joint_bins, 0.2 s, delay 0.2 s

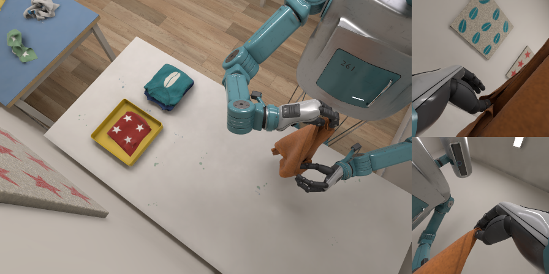R joints 64 21 -34 80 138 -85 -61, 400 -33 567, -34 74 -58, -32 49 81, 0, tips 15 43 123, 20 55 125, 5 54 124. L joints 12 23 -41 100 49 8 52, 463 3 319, 27 -96 0, -93 -26 -27, 26, tips 15 -27 124, 21 -67 125, 5 -69 125. Torso joints 470. Base. Camera 774 -122 1196, -27 -22 -94, -54 84 -5

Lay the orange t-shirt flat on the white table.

128 128 128 128 128 128 128 0 128 128 128 128 128 128 128 128 128 128 127 128 128 128 128 128 46 127 131 130 128 126 129 128 129 129 128 128 128 128
